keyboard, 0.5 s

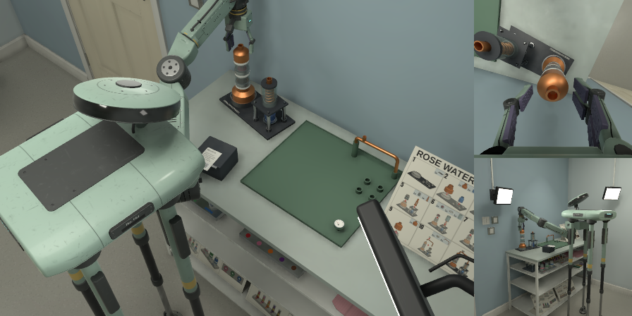R -65 1176 1585, 0 100 -1, -91 0 42, 72. Base. Camera 1442, -5 75 66, 100 7 0

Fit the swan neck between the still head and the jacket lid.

> d49 r39 s44 i2 e8
